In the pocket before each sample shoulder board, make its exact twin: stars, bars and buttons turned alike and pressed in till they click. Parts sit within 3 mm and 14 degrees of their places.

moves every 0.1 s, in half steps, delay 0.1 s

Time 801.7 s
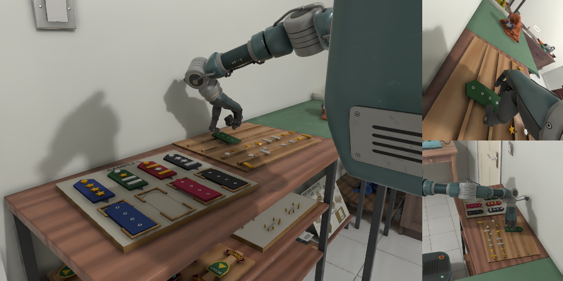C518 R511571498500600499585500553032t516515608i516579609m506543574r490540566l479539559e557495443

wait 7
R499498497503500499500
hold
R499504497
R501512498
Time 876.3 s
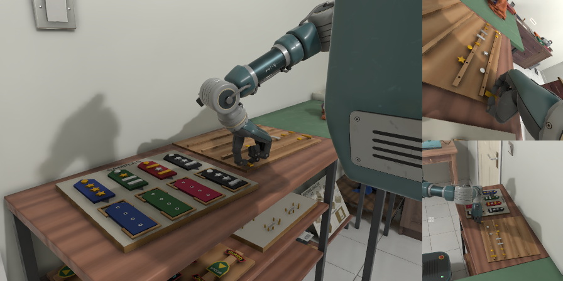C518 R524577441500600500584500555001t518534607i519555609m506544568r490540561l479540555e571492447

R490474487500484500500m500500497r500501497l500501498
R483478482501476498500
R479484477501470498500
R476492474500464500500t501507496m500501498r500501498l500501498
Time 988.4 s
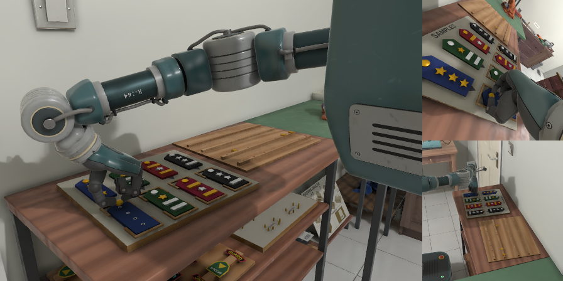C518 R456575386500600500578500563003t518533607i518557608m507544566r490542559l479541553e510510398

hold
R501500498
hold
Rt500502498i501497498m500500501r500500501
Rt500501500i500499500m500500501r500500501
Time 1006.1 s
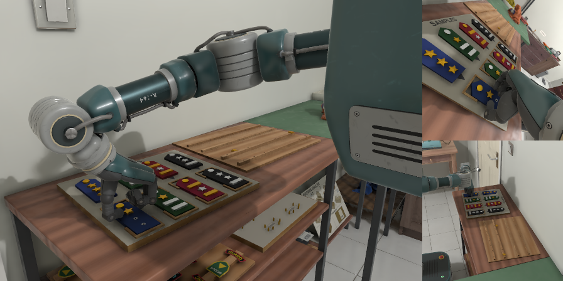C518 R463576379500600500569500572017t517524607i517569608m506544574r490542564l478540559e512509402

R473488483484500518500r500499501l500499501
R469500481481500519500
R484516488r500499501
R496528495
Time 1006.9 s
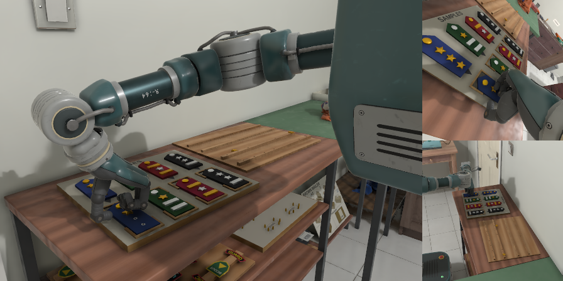C518 R458577377490599492569512571016t517524607i518566602m506544574r490540566l478539560e513510403

Ri498506508
Ri498507509
R495514492t500498499i498510510
R495494492t500498500i497511511
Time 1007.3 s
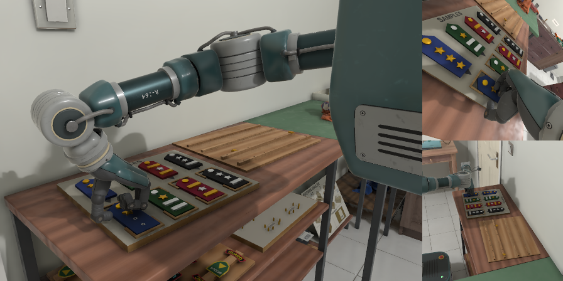C518 R458577377491599493569512571016t517524607i518566602m506544574r490540566l478539560e512510402

R496484495i497512510
R501488498
R507490500
R509486501i499505501
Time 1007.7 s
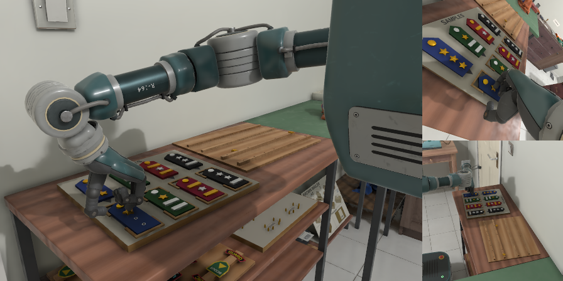C518 R457574376490599491569513571021t517523607i516574612m506544574r490540566l478539560e512509403

R514482511i500503500
R524480526i501495496
R538484545i502493495
R555488564501500498500i501494496
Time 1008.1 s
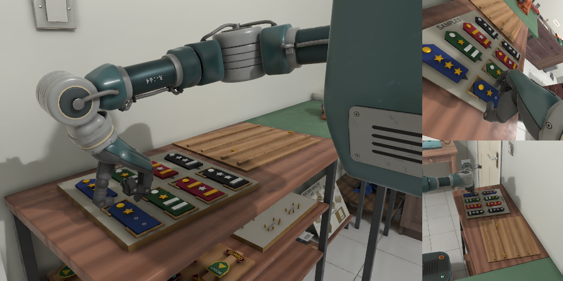C518 R461570380490599491569514571022t517522607i516575611m506544574r490540566l478539560e514507407

R565492578
R572496585502500497500e562468575
R576498587
R575498588502500497500
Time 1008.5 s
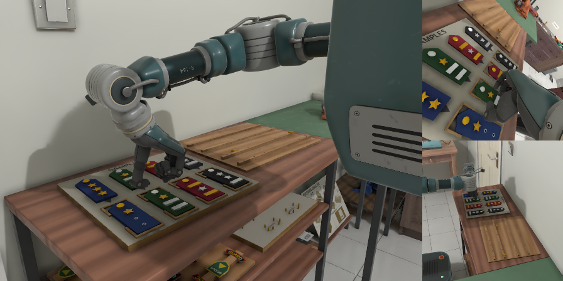C518 R474569396491599492569512571020t517522607i517571608m506544574r490540566l478539560e526503422

R575500588502500497500
R575500588
R575500588502500497500
R573500587504500498500
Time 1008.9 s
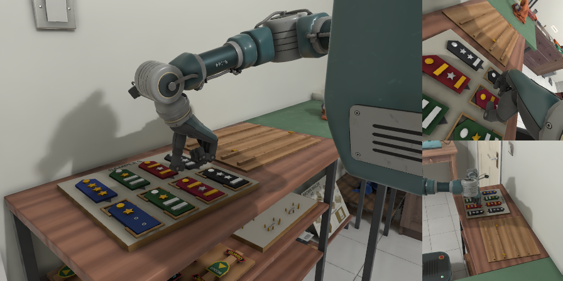C518 R490569415492599492569511572020t517522607i517571608m506544574r490540566l478539560e542499436

R573500587504500498500
R573500587
R573498587502500497500e567428518
R573498587
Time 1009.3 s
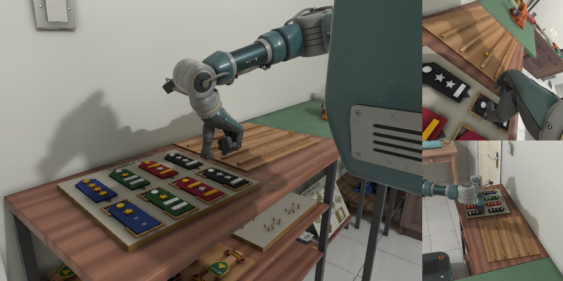C518 R505569434493600494569509572020t517522607i517571608m506544574r490540566l478539560e561496445

R571496586504502498500
R574502586
R575500588504500498500
R573498587504500498500
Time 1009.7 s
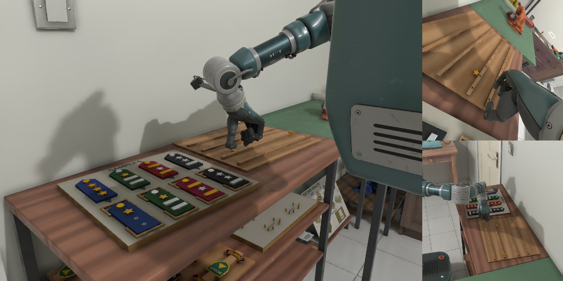C518 R521569453495600495570507572020t517522607i517571608m506544574r490540566l478539560e577487448

R571498586504500498500
R571498586504500498500
R573498587
R573498587504500498500
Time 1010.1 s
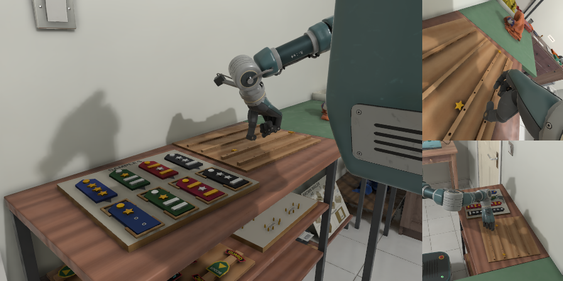C518 R536569472497600497569505572020t517522607i517571608m506544574r490540566l478539560e594487448

R573500587
R573504587504500498500
R573506587
R573510587502500497500
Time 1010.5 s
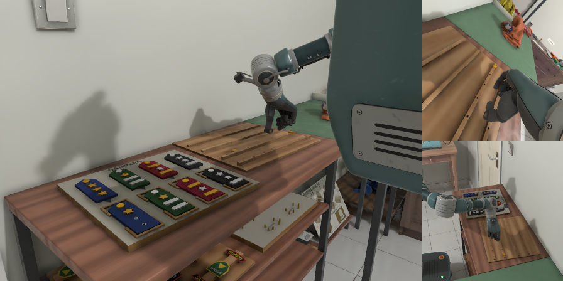C518 R552570491498600498569503572020t517522607i517571608m506544574r490540566l478539560e606489447

R569510582504500498500
R561512573504500498500e519522495
R550512556
R536510541
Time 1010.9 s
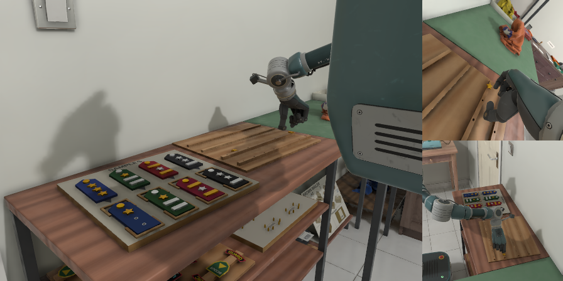C518 R565572508499600499569501572020t517522607i517571608m506544574r490540566l478539560e612492445

R519506523503500499500
R507502507
R501500498
hold
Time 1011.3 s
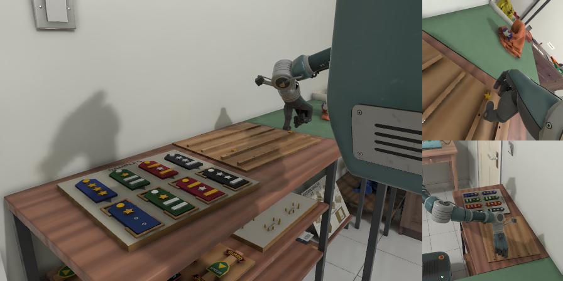C518 R569574513500600500569500572020t517522607i517571608m506544574r490540566l478539560e612494445

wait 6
R498496496
hold
hold
R500498496
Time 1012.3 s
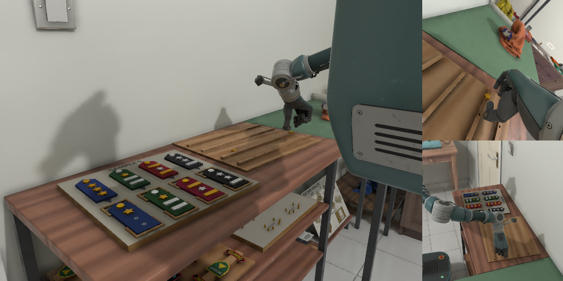C518 R569574513500600500569500572020t517522607i517571608m506544574r490540566l478539560e612494445

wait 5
R499508497t500503500i501495500
R500518496500502500500
R500520496t500503500i501495500
R501512498t500503500i500495500
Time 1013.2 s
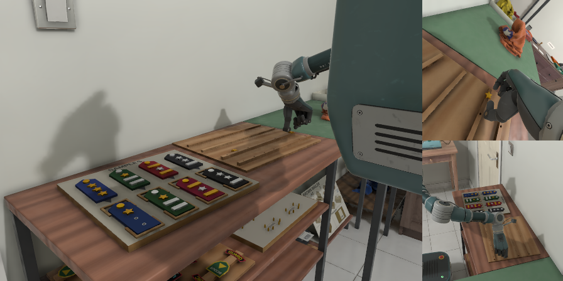C518 R569576512500600500570500572016t517524607i517568608m506544574r490540566l478539560e612494446

Ri500495500
Rt500503500i500495500
R500498496t501503500i501495500
Rt501504500i501494500
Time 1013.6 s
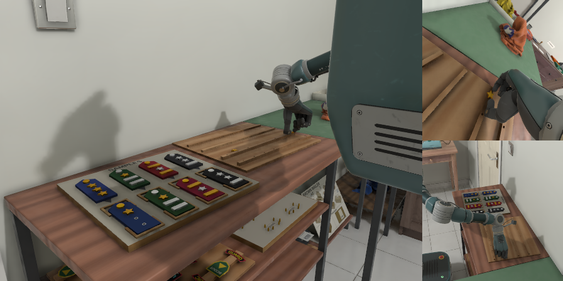C518 R569577513500600500570500571010t517528607i518562608m506543574r490540566l478539560e611495446

Rt501504500i501494500
Rt500504500i500494500
Rt500504499i501494499
Rt500503499i500500499
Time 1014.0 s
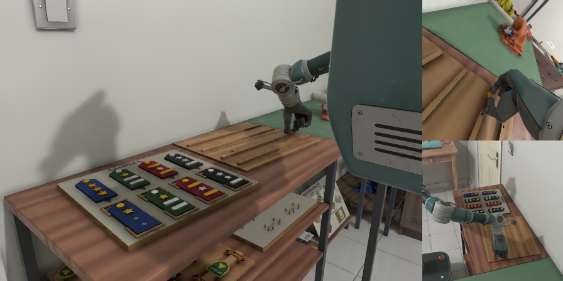C518 R569577512500600500570500571002t518533607i518556609m506543574r490540566l478539560e611495446

Rt500501498i501497498
Rt500503498i501495497m500500498r500500498l501501498
Rt500505497i501492496m500500497r500500497
Rl501501497
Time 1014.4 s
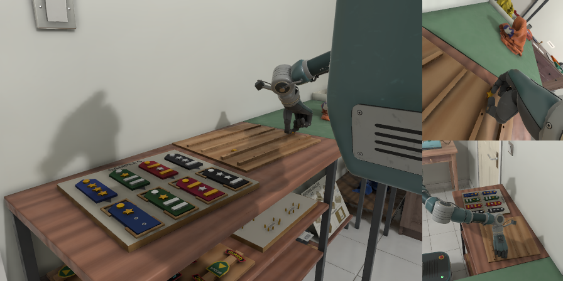C518 R569577512500600500570500571002t518533606i519556608m506544574r490540565l478539559e611495446

Rm500500497r500500497l501500497
Rt501505497m500500497r500500497
Rm500500497l500500498
Rm500500497r500500497l500500498
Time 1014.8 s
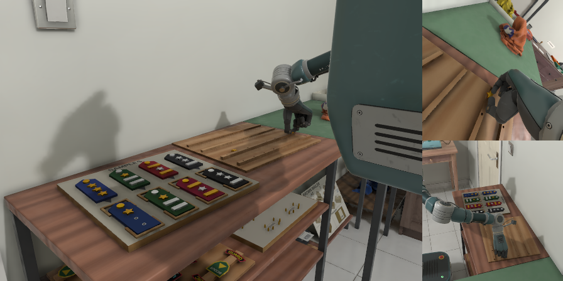C518 R569577512500600500570500571002t517533607i518556609m506544570r490540561l479539556e611495446

hold
Rm500500497r500501497l500501498
R499496497
R499490497m500500497l500501498
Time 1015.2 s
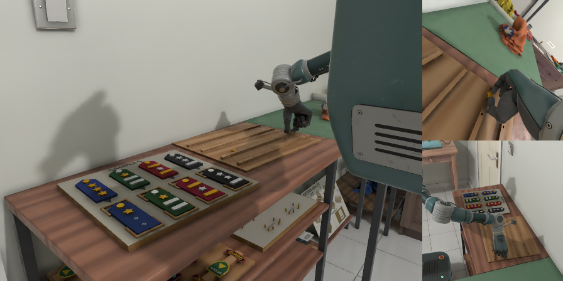C518 R569577512500600500570500571002t518533607i518556609m506544566r490540558l479540553e611495446

R498482496
R496476491m500501498r499501499l500501499
R486474477
R475476461
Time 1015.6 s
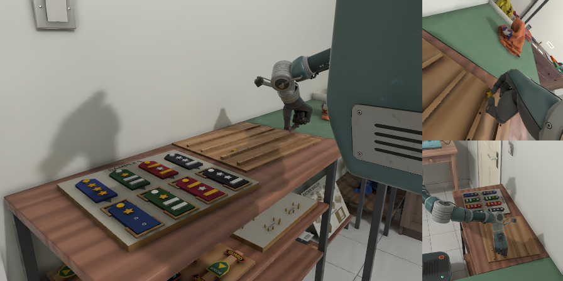C518 R569574511500600500570500571002t518533607i518556609m506544563r490541557l478541552e612494445

R458480442r500502499l500501499
R446486424
R436492414
R433496410e469494509
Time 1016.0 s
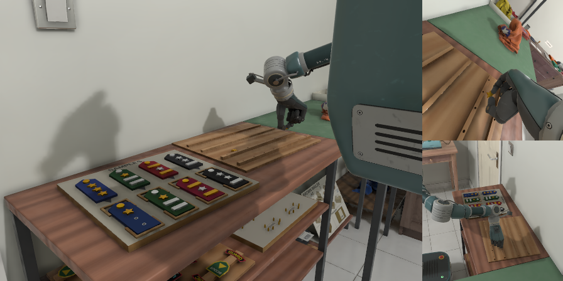C518 R559571499500600500570500571002t518533607i518556609m506545563r490543556l478542551e612493445

R433498407e461490509
R432500404
R434500405
R433498407
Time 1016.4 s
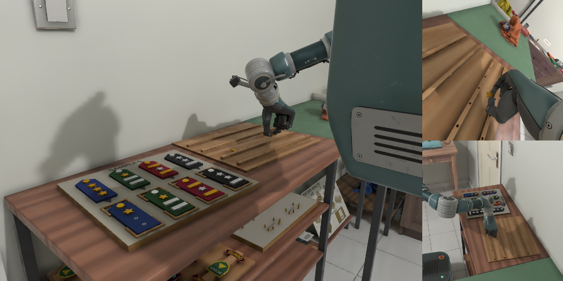C518 R543570477500600501570500571002t518533607i518556609m506545563r490543556l478542551e601491448

R433498407
R431500406
R431498406
R433500407
